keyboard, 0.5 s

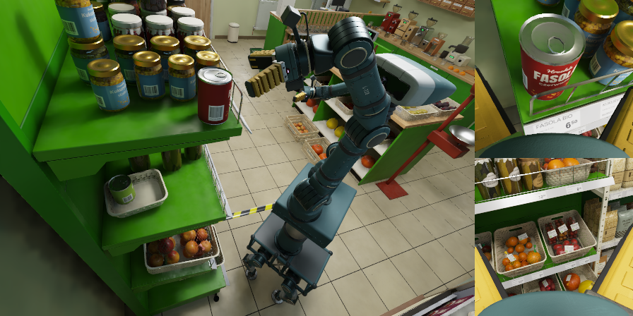R 378 606 1143, -100 7 -4, -5 -7 100, 87. L 52 217 462, -89 45 7, 8 0 100, 87. Camera 1956, 9 71 70, 99 -13 0

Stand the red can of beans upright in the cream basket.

L> a22 f1 w1 q2 l2
